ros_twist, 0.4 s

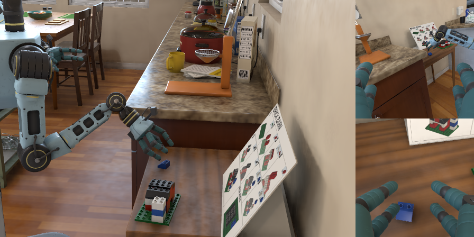R 454 -334 74, 58 -49 -65, -65 -76 0, 45, tips 18 -31 131, 19 30 131, -19 31 131, -19 -31 131. L 283 340 242, 42 -90 -7, -89 -40 -21, 112, tips 19 66 131, 19 -66 131, -19 -66 131, -19 66 131. Base. Camera -76 -1573 682, 40 85 -35, 91 -41 3

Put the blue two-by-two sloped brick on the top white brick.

right_twist: {linear: {x: 0.016, y: 0.027, z: -0.001}, angular: {x: 0.01, y: 0.00, z: -0.24}}
right_gripper: {position: 0.045}
right_thumb: {thumb_x: 0.000, thumb_y: 0.000, thumb_z: 0.000}
right_index: {index_x: 0.000, index_y: 0.000, index_z: 0.000}
right_middle: {middle_x: 0.000, middle_y: 0.000, middle_z: 0.000}
right_ring: {ring_x: 0.000, ring_y: 0.000, ring_z: 0.000}
left_twist: {linear: {x: 0.000, y: 0.000, z: 0.000}, angular: {x: 0.00, y: 0.00, z: 0.00}}
left_gripper: {position: 0.112}
left_thumb: {thumb_x: 0.000, thumb_y: 0.000, thumb_z: 0.000}
left_index: {index_x: 0.000, index_y: 0.000, index_z: 0.000}
left_middle: {middle_x: 0.000, middle_y: 0.000, middle_z: 0.000}
left_ring: {ring_x: 0.000, ring_y: 0.000, ring_z: 0.000}
cmd_vel: {linear: {x: 0.000, y: 0.000}, angular: {z: 0.000}}
